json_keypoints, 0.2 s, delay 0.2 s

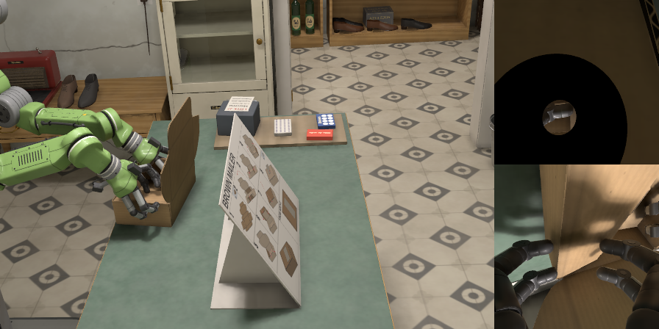R 549 -86 66, 51 34 -79, -8 94 34, 49, tips 19 -32 131, 18 33 131, -18 31 131, -18 -32 131. L 581 114 18, 73 2 -68, 1 100 3, 7, tips 19 14 131, 18 -9 128, -18 -11 129, -18 13 130. Base. Camera 928 -1497 949, -8 87 -49, 100 6 -6
{"right": {"points": [487.9, -126.6, 160.9, 551.7, -118.6, 53.9, 546.1, -54.2, 77.5], "thumb": [19.0, -32.1, 130.9], "index": [18.4, 32.7, 131.2], "middle": [-18.4, 31.4, 130.7], "ring": [-18.4, -31.8, 130.8]}, "left": {"points": [492.6, 111.6, 99.7, 580.7, 127.0, 18.6, 580.5, 100.2, 17.7], "thumb": [18.8, 13.7, 131.0], "index": [18.4, -9.2, 128.4], "middle": [-18.4, -10.8, 129.5], "ring": [-18.4, 12.8, 130.2]}, "base": [0.0, 0.0, 0.000]}

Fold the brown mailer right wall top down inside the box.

{"right": {"points": [486.2, -122.8, 157.8, 550.4, -110.3, 54.0, 546.9, -62.0, 70.3], "thumb": [18.0, -28.1, 130.0], "index": [18.4, 27.2, 129.8], "middle": [-18.4, 31.6, 130.8], "ring": [-18.4, -28.8, 130.8]}, "left": {"points": [490.6, 113.0, 91.4, 579.9, 125.8, 11.5, 579.8, 102.6, 11.0], "thumb": [18.7, 9.9, 129.4], "index": [18.4, -9.3, 128.9], "middle": [-18.4, -7.8, 128.0], "ring": [-18.4, 11.6, 129.8]}, "base": [0.0, -0.2, 0.000]}
